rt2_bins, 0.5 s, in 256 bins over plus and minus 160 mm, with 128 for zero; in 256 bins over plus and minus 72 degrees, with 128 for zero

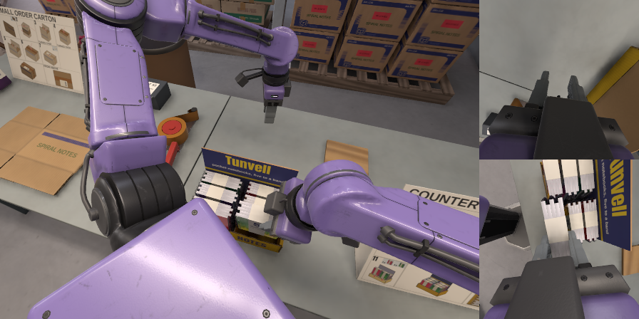R 248 149 237, -8 36 -93, 81 57 15, 34. L 480 400 197, 0 0 -100, -64 -77 0, 37. Base. Head 52 55. Camera 95 57 682, 35 45 -82, 78 -62 0

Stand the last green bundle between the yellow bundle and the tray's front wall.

0 124 127 114 127 127 128 191 128 128 128 128 128 128 156 128 128 128 128 128
